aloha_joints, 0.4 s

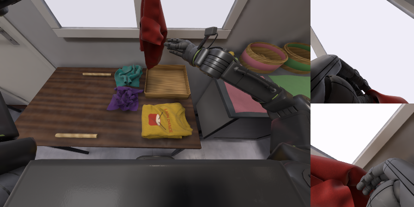R joints 60 51 -57 128 25 -47 155, 540 -52 1113, 36 93 -2, 90 -35 -28, 32, tips 12 17 104, 17 62 105, 4 62 105, -10 63 102, -23 64 91. L joints 116 38 -86 104 26 -45 79, 607 30 1336, 81 -35 -47, -43 19 -88, 0, tips 13 -33 103, 18 -45 105, 3 -44 105, -11 -39 102, -23 -41 92. Torso joints 678. Base. Head 0 58. Camera 123 0 1333, 53 0 -85, 0 -100 0
[2.027, 0.659, -1.503, 1.810, 0.456, -0.792, 1.387, 0.00, 0.013, -0.033, 0.103, 0.018, -0.045, 0.105, 0.003, -0.044, 0.105, -0.011, -0.039, 0.102, -0.023, -0.041, 0.092, 1.051, 0.885, -0.991, 2.232, 0.444, -0.812, 2.700, 0.40, 0.012, 0.017, 0.104, 0.017, 0.062, 0.105, 0.004, 0.062, 0.105, -0.010, 0.063, 0.102, -0.023, 0.064, 0.091, 0.678, 0.000, 0.000, 0.000, 0.002, 1.011]

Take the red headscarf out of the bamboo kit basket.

[2.027, 0.659, -1.503, 1.809, 0.456, -0.792, 1.387, 0.00, 0.015, -0.048, 0.097, 0.017, -0.035, 0.101, 0.004, -0.041, 0.103, -0.011, -0.039, 0.102, -0.023, -0.042, 0.092, 1.032, 0.866, -0.957, 2.229, 0.476, -0.835, 2.707, 0.40, 0.013, 0.017, 0.105, 0.017, 0.062, 0.105, 0.004, 0.062, 0.105, -0.010, 0.063, 0.102, -0.023, 0.065, 0.092, 0.677, 0.000, 0.000, 0.000, 0.003, 1.010]
